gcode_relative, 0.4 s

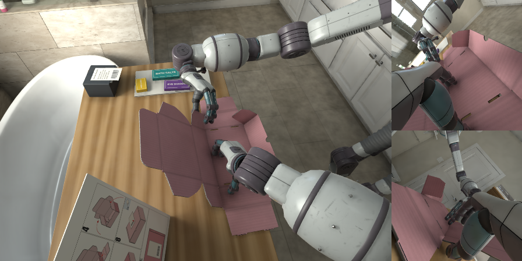R 809 -146 46, 13 70 -70, -46 67 59, 66, tips 22 15 154, 30 101 154, 6 101 154. L 768 66 21, 21 -1 -98, -5 100 -2, 115, tips 23 9 151, 30 -123 156, 6 -131 155. Base. Camera 897 405 723, -7 -59 -81, -99 14 -2

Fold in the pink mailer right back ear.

T1 G91 G1 X-33.5 Y26.3 Z33.6 A0.3 B1.8 C-1.8 S65.7
T2 G91 G1 X0.0 Y0.0 Z0.0 A0.0 B0.0 C0.0 S111.7
T2 M100 (index) 0.1 -2.9 -0.9
